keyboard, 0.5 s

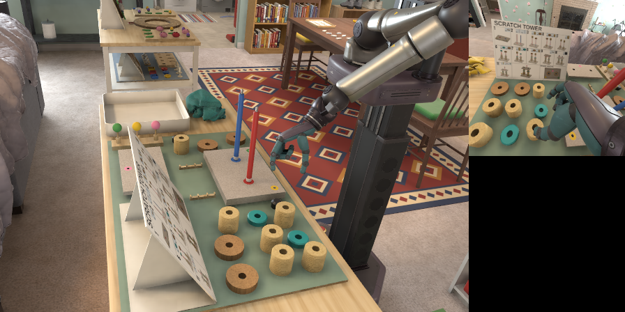R 194 579 926, -3 89 -46, -100 0 7, 46, tips 15 5 124, 15 88 125, 6 44 74, -10 40 66, -21 39 59. Base. Camera 773, 4 51 86, 100 -8 0

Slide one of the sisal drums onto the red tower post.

> d4 f55 s6 x1
